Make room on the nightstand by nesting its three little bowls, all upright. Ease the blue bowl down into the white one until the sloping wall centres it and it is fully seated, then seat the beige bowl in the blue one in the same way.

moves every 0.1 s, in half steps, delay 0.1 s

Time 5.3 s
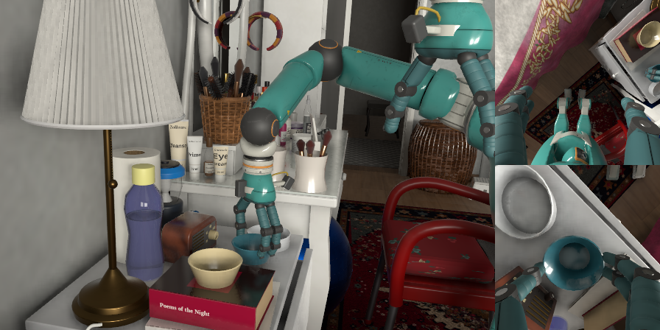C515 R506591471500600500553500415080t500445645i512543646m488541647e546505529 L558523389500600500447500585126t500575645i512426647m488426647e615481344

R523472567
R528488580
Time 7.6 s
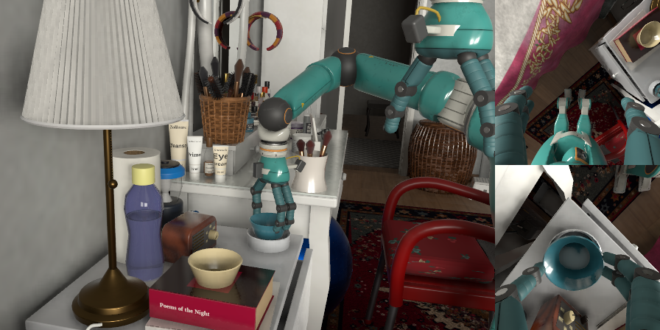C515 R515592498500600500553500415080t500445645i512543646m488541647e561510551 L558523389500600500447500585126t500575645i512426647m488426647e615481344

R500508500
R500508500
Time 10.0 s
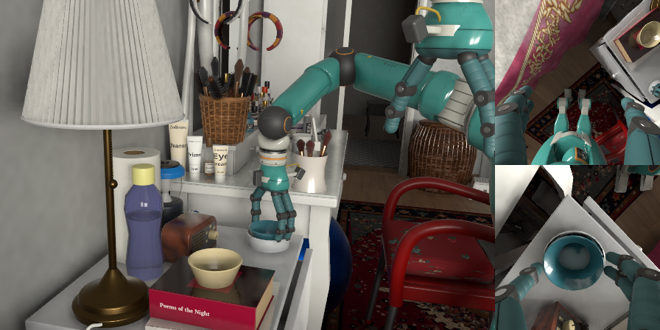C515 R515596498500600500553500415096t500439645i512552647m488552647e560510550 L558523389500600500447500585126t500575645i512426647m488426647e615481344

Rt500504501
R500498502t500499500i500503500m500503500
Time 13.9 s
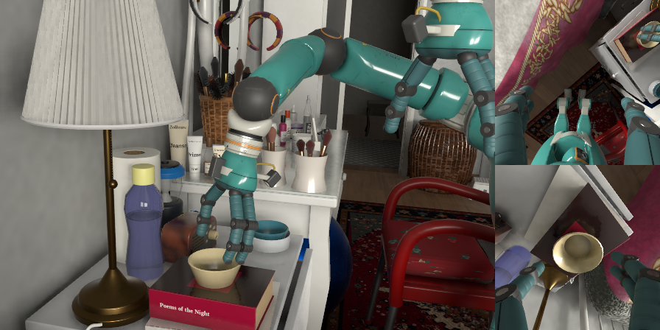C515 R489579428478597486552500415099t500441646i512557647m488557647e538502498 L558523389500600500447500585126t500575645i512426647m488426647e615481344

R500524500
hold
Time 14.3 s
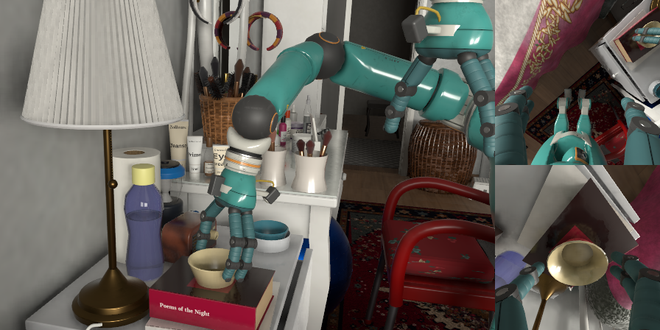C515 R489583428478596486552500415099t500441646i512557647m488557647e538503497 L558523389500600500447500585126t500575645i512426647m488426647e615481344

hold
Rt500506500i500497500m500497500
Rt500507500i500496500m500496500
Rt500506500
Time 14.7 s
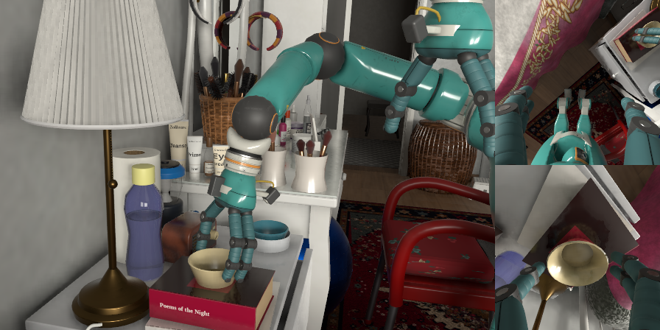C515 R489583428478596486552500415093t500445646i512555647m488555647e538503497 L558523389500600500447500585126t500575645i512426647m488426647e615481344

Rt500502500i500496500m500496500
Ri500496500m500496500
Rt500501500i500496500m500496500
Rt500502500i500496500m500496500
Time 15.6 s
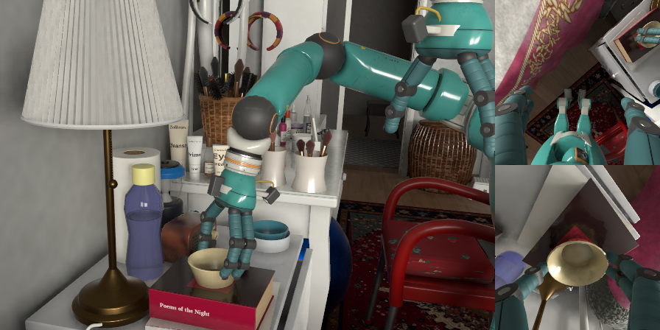C515 R489583428478597486552500415083t500448646i512547647m488549646e538503497 L558523389500600500447500585126t500575645i512426647m488426647e615481344

Rt500508500i500498500m500495500
Rt500512500i500495500m500492500
R500498500t500510500
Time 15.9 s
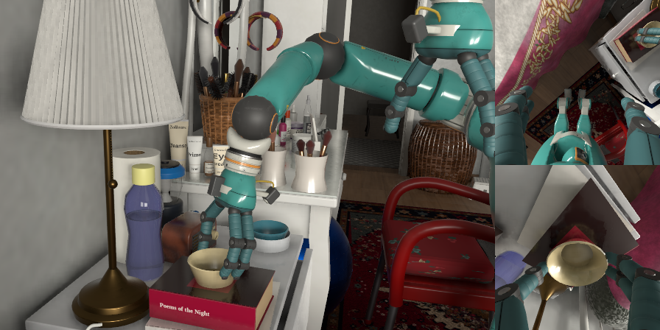C515 R489583428478597486552500415080t500450646i512547647m488548646e538503497 L558523389500600500447500585126t500575645i512426647m488426647e615481344

R502486502t500510500i500492500m500492500
R503472509m500491500
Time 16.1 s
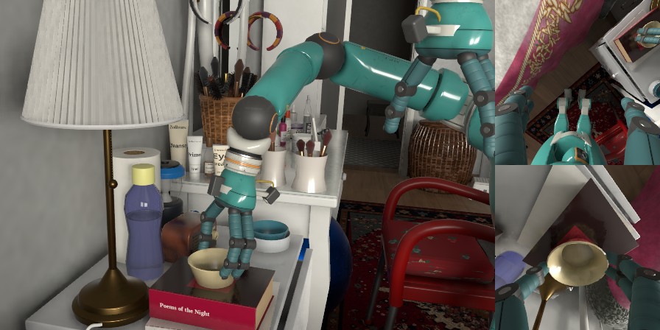C515 R489582428478597486552500415080t500450646i512546647m488548646e538503497 L558523389500600500447500585126t500575645i512426647m488426647e615481344

R509462528
R519462550
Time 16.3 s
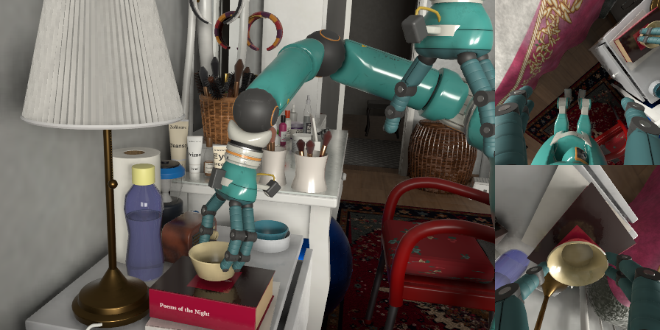C515 R490578430478596486553500415080t500450646i512546647m488548647e539501501 L558523389500600500447500585126t500575645i512426647m488426647e615481344

R529480578500500498500e517496584
R536498596e525506602
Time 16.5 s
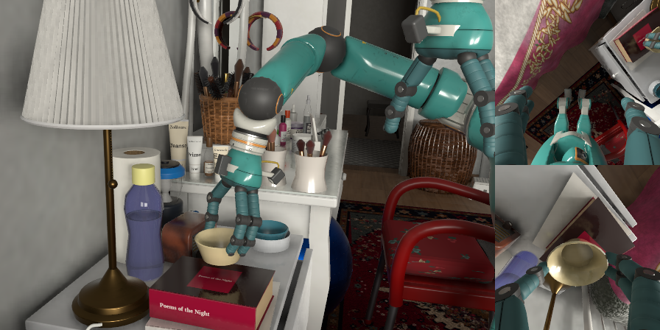C515 R493576438478597486553500415080t500450646i512546647m488548647e540500510 L558523389500600500447500585126t500575645i512426647m488426647e615481344

R538508604e532512605
R539508602
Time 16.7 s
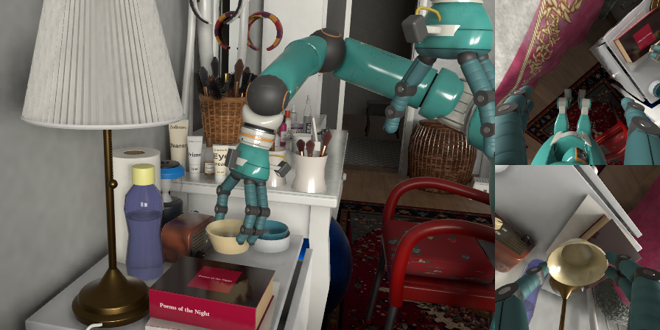C515 R497576450478597486553500415080t500450646i512546647m488548647e544501522 L558523389500600500447500585126t500575645i512426647m488426647e615481344

R539508602
R539508602
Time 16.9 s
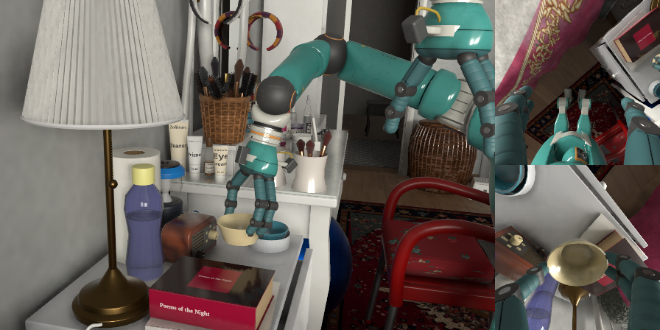C515 R501577461478596486552500415080t500450646i512546647m488548647e549503533 L558523389500600500447500585126t500575645i512426647m488426647e615481344

R538508604
R536508604500498498500
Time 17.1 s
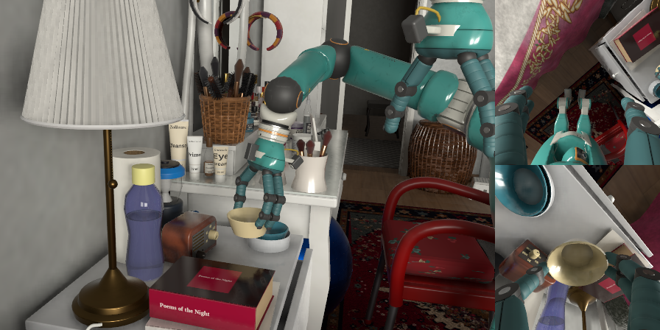C515 R505578473477596486552500415080t500450646i512546647m488548647e556507544 L558523389500600500447500585126t500575645i512426647m488426647e615481344

R537510602e575536582
R537512598e577534571
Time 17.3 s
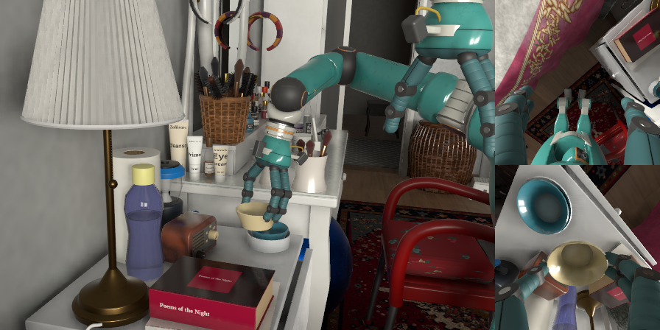C515 R509579484478597486553500415080t500450646i512546647m488548647e564511553 L558523389500600500447500585126t500575645i512426647m488426647e615481344

R532518585e569526555
R523524565
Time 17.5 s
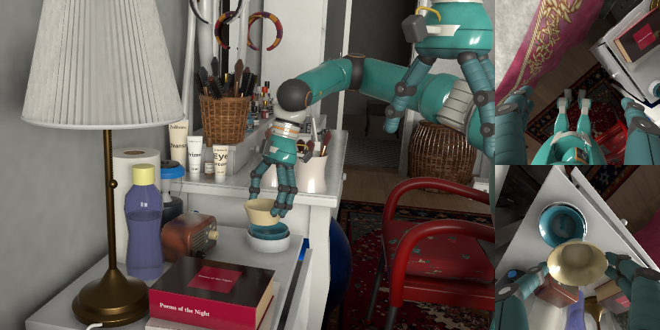C515 R513581494478597486553500415080t500450646i512546647m488548647e572515560 L558523389500600500447500585126t500575645i512426647m488426647e615481344

R514528537
R505526517
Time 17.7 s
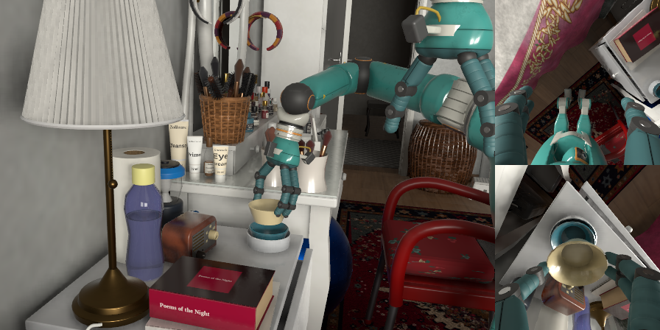C515 R515584499478597487553500415080t500450646i512546647m488548647e576516562 L558523389500600500447500585126t500575645i512426647m488426647e615481344

R501514504
hold
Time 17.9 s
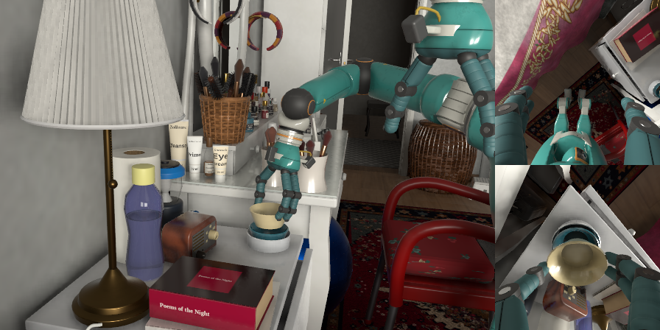C515 R515586500478597487553501415080t500450646i512546647m488548647e576516562 L558523389500600500447500585126t500575645i512426647m488426647e615481344

hold
R500500500
hold
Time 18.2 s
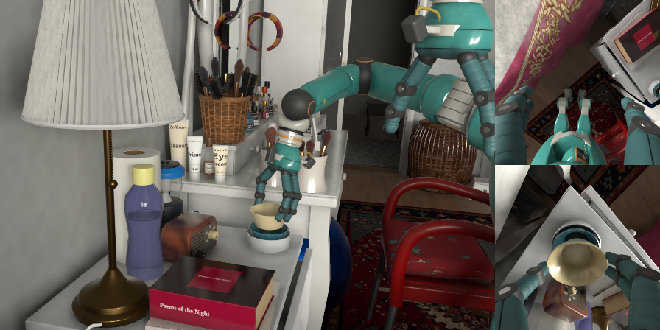C515 R515586500478597487553501415080t500450646i512546647m488548647e576516562 L558523389500600500447500585126t500575645i512426647m488426647e615481344

R500504500
R500506502
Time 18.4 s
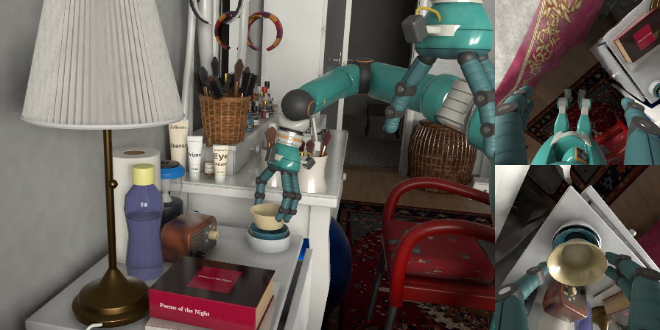C515 R515586500478597487553501415080t500450646i512546647m488548647e576516562 L558523389500600500447500585126t500575645i512426647m488426647e615481344

R500508502
R500510502
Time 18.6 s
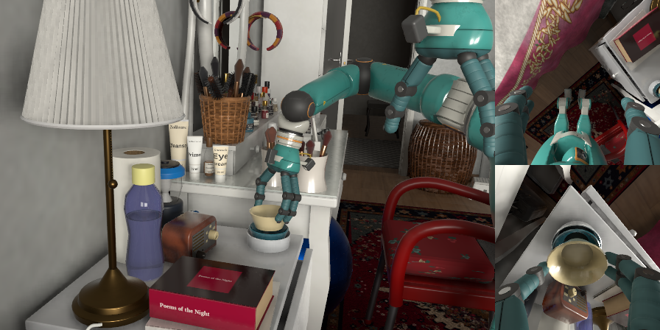C515 R515587500478597487553501415080t500450646i512546647m488548647e576516562 L558523389500600500447500585126t500575645i512426647m488426647e615481344

R500510502
R500508502
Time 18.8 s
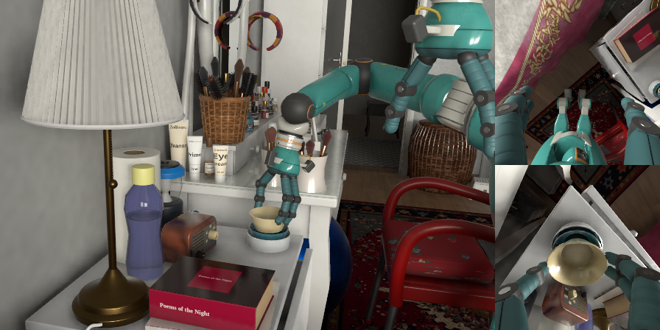C515 R515588500478597487553501415080t500450646i512546647m488548647e576516562 L558523389500600500447500585126t500575645i512426647m488426647e615481344

R500508500
R500510500
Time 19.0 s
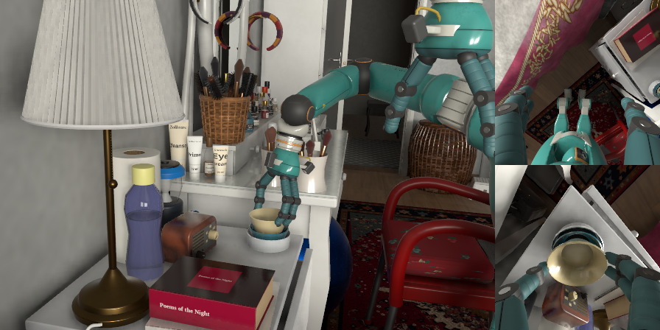C515 R515589500478597487553501415080t500450646i512546647m488548647e575516562 L558523389500600500447500585126t500575645i512426647m488426647e615481344

R500510500
R500508500
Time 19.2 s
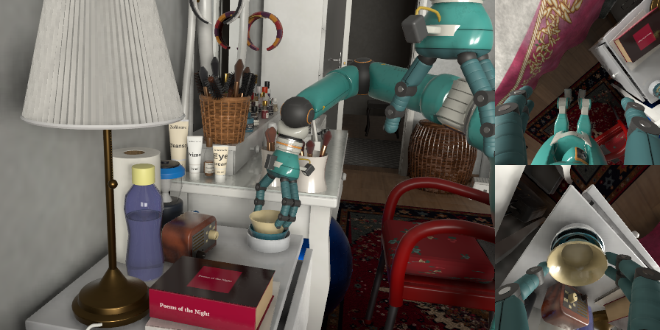C515 R515591500478597487553501415080t500450646i512546647m488548647e575516562 L558523389500600500447500585126t500575645i512426647m488426647e615481344

R500508500
R500510500
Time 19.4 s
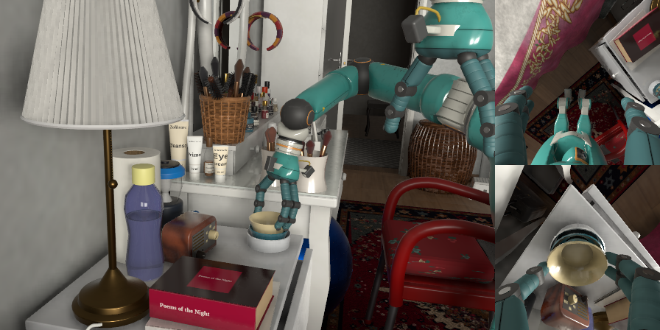C515 R515591500478597487553501415080t500450646i512546647m488548647e575516562 L558523389500600500447500585126t500575645i512426647m488426647e615481344

R500508500
R500506500
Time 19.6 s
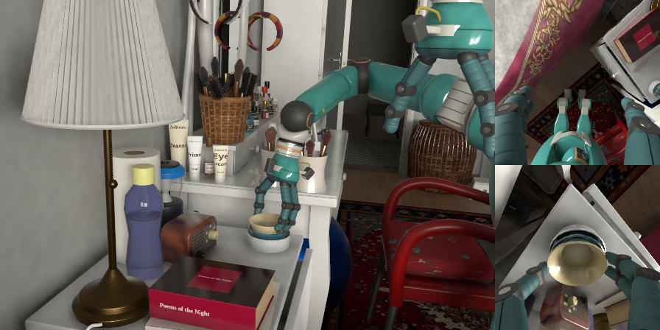C515 R515593500478597487553501415080t500450646i512546647m488548647e575516562 L558523389500600500447500585126t500575645i512426647m488426647e615481344

R500506500
R500506500
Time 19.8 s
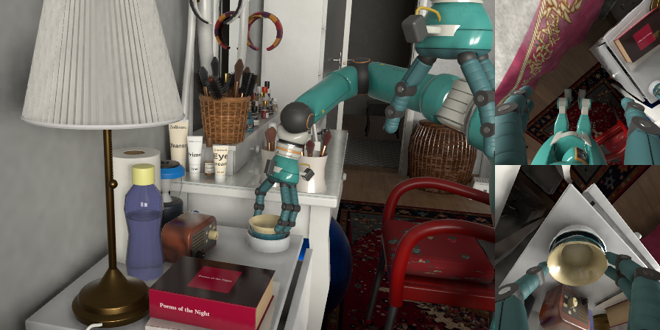C515 R515593500478597487553501415079t500450646i512546647m488548647e574516562 L558523389500600500447500585126t500575645i512426647m488426647e615481344

R500500500
hold
hold
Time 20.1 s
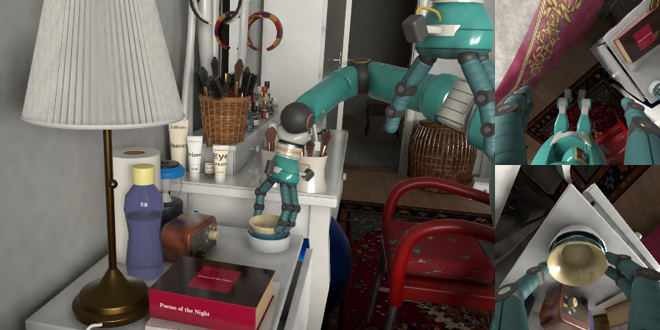C515 R515593500478597487553501415082t500449646i512547647m488549646e574516562 L558523389500600500447500585126t500575645i512426647m488426647e615481344

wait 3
Rt500509500i500495500m500493500
Rt500504500i500498500m500497500
Rt500499500i500501500m500501500
Rt500498500i500502500m500502500
Rt500497500i500503500m500503500
Rt500497500i500503500m500503500
hold
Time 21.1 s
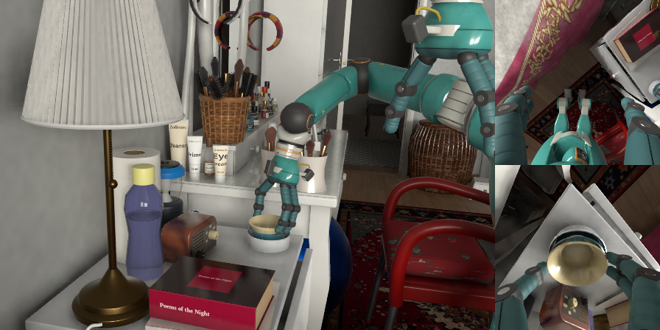C515 R515593500478597487553501415085t500447646i512548647m488550647e574516562 L558523389500600500447500585126t500575645i512426647m488426647e615481344

Rt500499500i500503500
Ri500503500m500501500
R500492500t500495500i500508500m500506500
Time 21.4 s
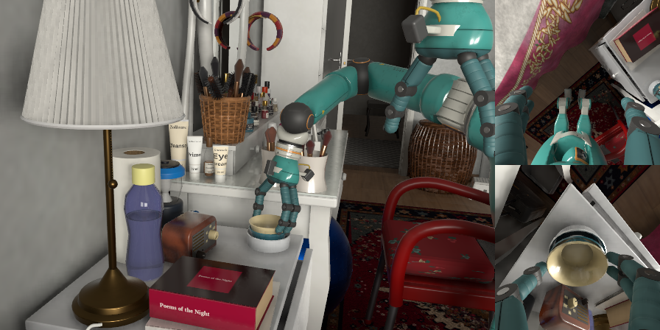C515 R515593500478597487553501415088t500446646i512550647m488551647e574516562 L558523389500600500447500585126t500575645i512426647m488426647e615481344

R500480500
R504460501
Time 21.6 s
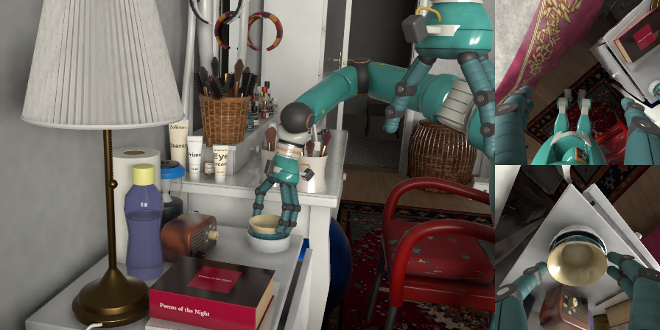C515 R515592500478597487553501415093t500444646i512554647m488554647e575516562 L558523389500600500447500585126t500575645i512426647m488426647e615481344

R508442501
R516424501
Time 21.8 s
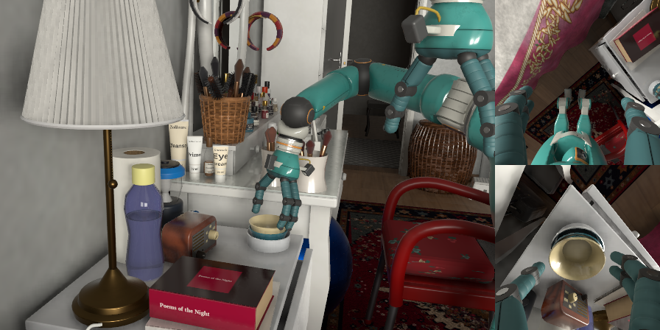C515 R515587500478597487553501415098t500442646i512557647m488557647e577517563 L558523389500600500447500585126t500575645i512426647m488426647e615481344

R528412501
R540416503e530504515
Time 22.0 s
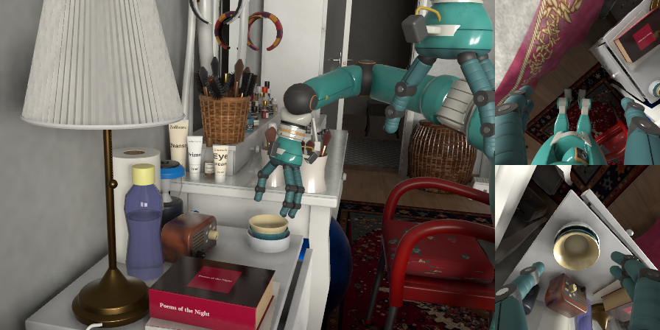C515 R517578500478597487553501415099t500441646i512557647m488557647e580518565 L558523389500600500447500585126t500575645i512426647m488426647e615481344

R546428504
R544446504
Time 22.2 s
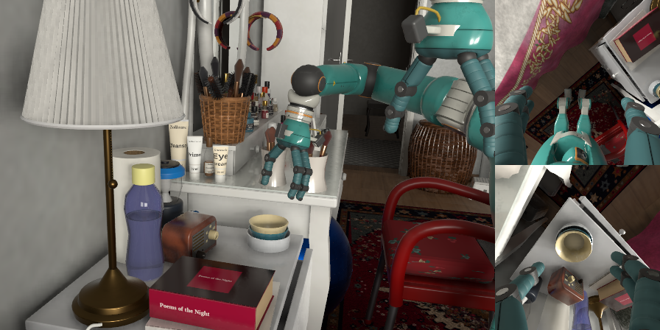C515 R522569501478597487553501415099t500441646i512557647m488557647e583519566 L558523389500600500447500585126t500575645i512426647m488426647e615481344

R536464504
R520480502
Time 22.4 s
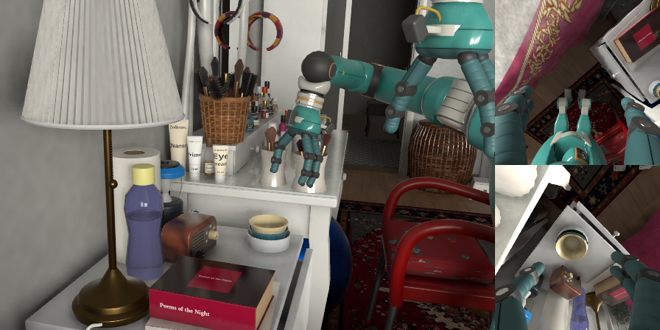C515 R527563501478597487553501415099t500441646i512557647m488557647e585520567 L558523389500600500447500585126t500575645i512426647m488426647e615481344

hold
hold
